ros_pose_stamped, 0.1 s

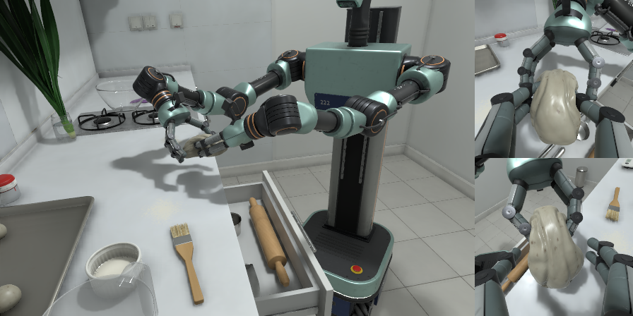R 684 -205 361, 10 77 -63, 99 -13 0, 102, tips 0 -60 145, 12 59 147, -12 59 147. L 687 -175 373, 9 -89 -45, -100 -8 -5, 33, tips 0 29 145, 12 -21 146, -12 -22 146. Camera 1264 346 707, -73 -53 -44, -57 82 -5
right_pose: {position: {x: 0.6838, y: -0.2053, z: 0.3609}, orientation: {x: -0.680, y: -0.594, z: -0.323, w: 0.285}}
right_gripper: {position: 0.1023}
right_thumb: {thumb_x: 0.0000, thumb_y: -0.0604, thumb_z: 0.1452}
right_index: {index_x: 0.0115, index_y: 0.0592, index_z: 0.1465}
right_middle: {middle_x: -0.0115, middle_y: 0.0587, middle_z: 0.1466}
left_pose: {position: {x: 0.6869, y: -0.1748, z: 0.3728}, orientation: {x: 0.615, y: -0.587, z: 0.401, w: 0.340}}
left_gripper: {position: 0.0333}
left_thumb: {thumb_x: 0.0000, thumb_y: 0.0290, thumb_z: 0.1449}
left_index: {index_x: 0.0115, index_y: -0.0210, index_z: 0.1463}
left_middle: {middle_x: -0.0115, middle_y: -0.0217, middle_z: 0.1459}

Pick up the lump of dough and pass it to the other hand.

right_pose: {position: {x: 0.6836, y: -0.2047, z: 0.3602}, orientation: {x: -0.680, y: -0.593, z: -0.324, w: 0.284}}
right_gripper: {position: 0.1026}
right_thumb: {thumb_x: 0.0000, thumb_y: -0.0606, thumb_z: 0.1452}
right_index: {index_x: 0.0115, index_y: 0.0595, index_z: 0.1464}
right_middle: {middle_x: -0.0115, middle_y: 0.0589, middle_z: 0.1465}
left_pose: {position: {x: 0.6866, y: -0.1745, z: 0.3736}, orientation: {x: 0.615, y: -0.587, z: 0.402, w: 0.341}}
left_gripper: {position: 0.0180}
left_thumb: {thumb_x: 0.0000, thumb_y: 0.0215, thumb_z: 0.1432}
left_index: {index_x: 0.0115, index_y: -0.0149, index_z: 0.1443}
left_middle: {middle_x: -0.0115, middle_y: -0.0147, middle_z: 0.1449}
